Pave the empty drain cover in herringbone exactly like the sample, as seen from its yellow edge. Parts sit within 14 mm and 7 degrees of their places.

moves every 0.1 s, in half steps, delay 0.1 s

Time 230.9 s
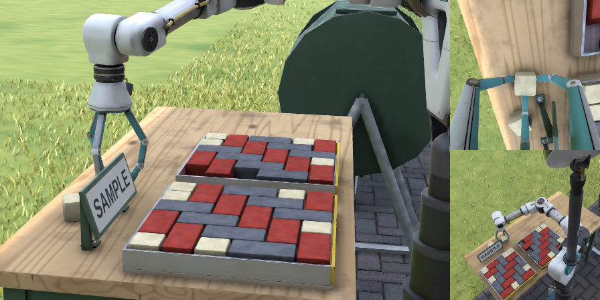C516 R445619604500600500567500426050t500469698i529518699m475515698e512524664

R542466512500494500500e511474542
R574454523500492500500e523462573
R599444532500490500500e530458589
R618438536500490500500i469476488e542456601
R623438538500488500500e547458598
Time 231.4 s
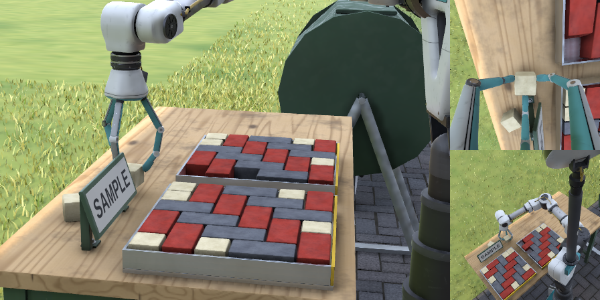C516 R457611608500600500571500429050t500469698i529518699m475516698e516517679

R623446538500488500500
R615458536501490497500
R596476528501490497500
R573490521501492497500
R548500511
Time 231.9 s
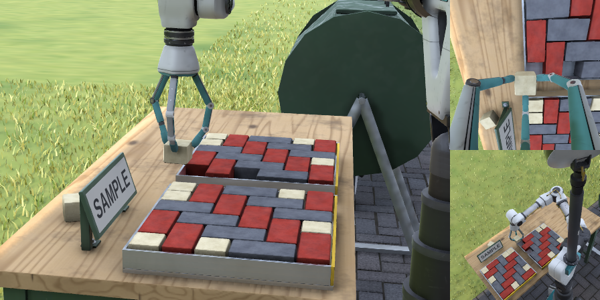C516 R481603616499600500576501435050t500468698i529517699m475516698e526512695

R529504506501496497500
R513504502
hold
R502500499
hold
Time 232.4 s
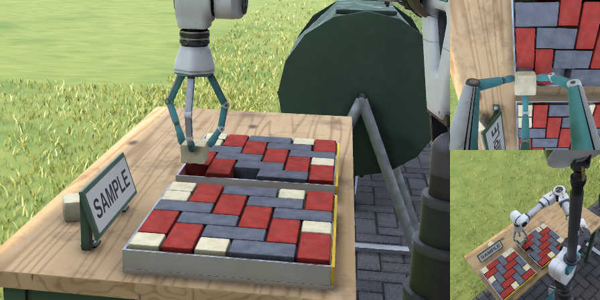C516 R485604618500600500578500437050t500468698i529517699m475516698e527513697

Ri470475488m526484491
hold
hold
R502502499498500501500
R502510499
